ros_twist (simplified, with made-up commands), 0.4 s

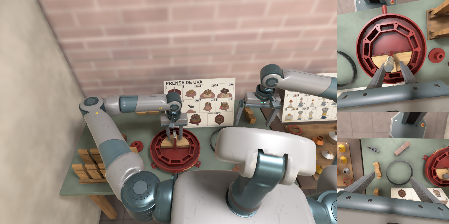R 500 -165 249, 0 0 -100, 0 100 0, 128. L 493 198 105, 0 0 -100, -13 99 0, 50. Base. Camera -113 122 925, 69 12 -71, 12 -99 -5

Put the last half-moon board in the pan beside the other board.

right_twist: {linear: {x: 0.000, y: 0.000, z: 0.000}, angular: {x: 0.00, y: 0.00, z: 0.00}}
right_gripper: {position: 0.128}
left_twist: {linear: {x: 0.126, y: 0.093, z: 0.114}, angular: {x: 0.00, y: 0.00, z: 0.00}}
left_gripper: {position: 0.050}
cmd_vel: {linear: {x: 0.000, y: 0.000}, angular: {z: 0.000}}
